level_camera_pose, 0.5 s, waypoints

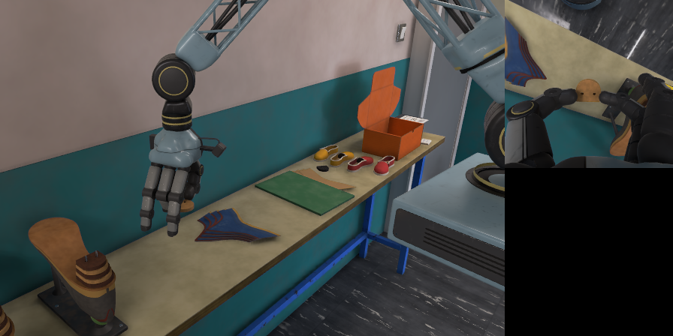R -147 449 848, 0 100 -1, -34 -1 -94, 35, tips 0 -31 158, 30 94 176, 0 27 160, -30 95 177. Camera 1468, 1 39 92, 100 -1 0
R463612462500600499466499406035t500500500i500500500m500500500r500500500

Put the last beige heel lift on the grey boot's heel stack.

R433609432499600500437500422021t500507497m500490496
